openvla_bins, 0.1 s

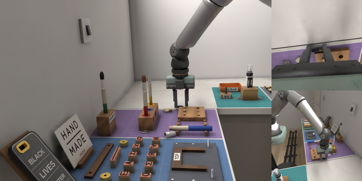R 189 58 1147, 7 97 25, 97 -1 -25, 32. Base. Camera 374, -7 -97 -25

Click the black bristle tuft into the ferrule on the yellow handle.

125 118 121 130 119 126 65 128 128 128
